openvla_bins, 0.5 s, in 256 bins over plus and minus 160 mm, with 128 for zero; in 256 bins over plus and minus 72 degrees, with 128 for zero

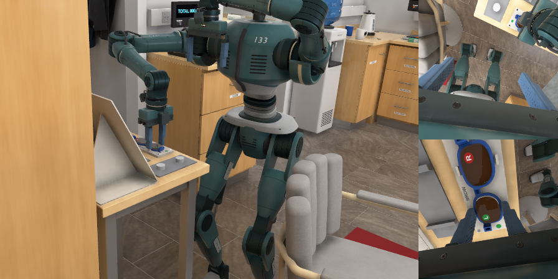R -176 11 1445, -7 93 36, 66 -23 72, 44. L -10 -243 1362, -5 93 36, -85 -23 48, 110. Base. Camera 564, 5 -93 -36

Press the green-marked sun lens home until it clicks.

128 126 127 128 128 128 46 128 128 128 128 128 128 255 128 128 128
